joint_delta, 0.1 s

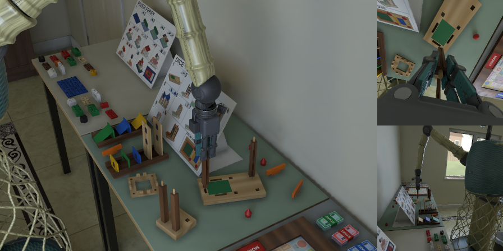R joints 126 20 -30 113 47 -18 118, 532 -577 205, 0 1 -100, -29 -96 0, 17. Torso joints 829. Base. Camera -305 -1383 1140, 56 59 -58, 72 -70 -2

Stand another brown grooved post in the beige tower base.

R456448491437537438616483 T501 B500500500
